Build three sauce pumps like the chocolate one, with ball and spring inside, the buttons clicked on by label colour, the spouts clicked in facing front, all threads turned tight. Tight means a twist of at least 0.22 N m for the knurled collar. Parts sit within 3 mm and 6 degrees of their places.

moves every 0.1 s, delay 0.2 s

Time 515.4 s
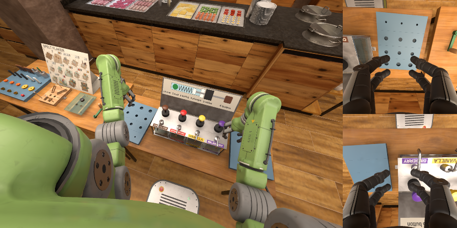C556 R584650317499600500405499532044t519471646i518531646m482530647r482470647e558611249 L433650372500600500405500532044t518530646i518470647m482470647r482530647e448608299

R567500500
R564500500
R553500500
R541499500
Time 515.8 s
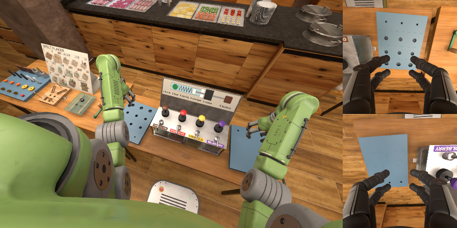C556 R612650317499600500405499532044t519471646i518530647m482530647r482470647e569609257 L433650372500600500405500532044t518530646i518470647m482470647r482530647e447608298

R525499499
R512500499500501499500
hold
hold
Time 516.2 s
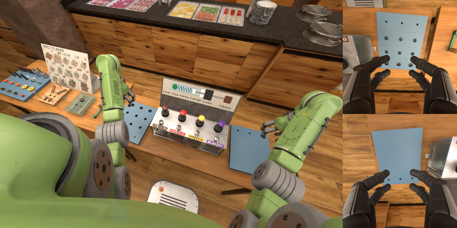C556 R624650317499600500405499532044t519471646i518530647m482530647r482470647e576607261 L433650372500600500405500532044t518530646i518470647m482470647r482530647e447608298

R499500499
hold
hold
hold
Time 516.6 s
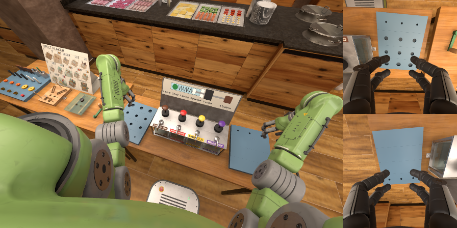C556 R625650317500600500405500533044t519471646i518530647m482530647r482470647e576607261 L433650372500600500405500532044t518530646i518470647m482470647r482530647e447608298

hold
hold
hold
hold
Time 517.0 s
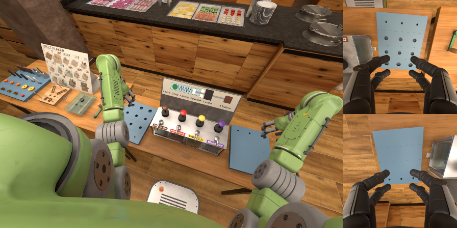C556 R625650317500600500405500533044t519471646i518530647m482530647r482470647e576607261 L433650372500600500405500532044t518530646i518470647m482470647r482530647e447608298

hold
hold
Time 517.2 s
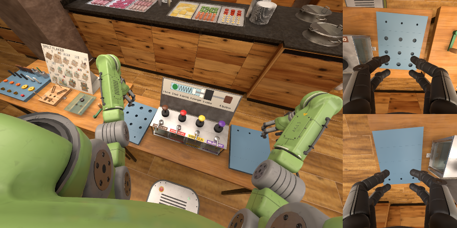C556 R625650317500600500405500533044t519471646i518530647m482530647r482470647e576607261 L433650372500600500405500532044t518530646i518470647m482470647r482530647e447608299

hold
R500499499
done
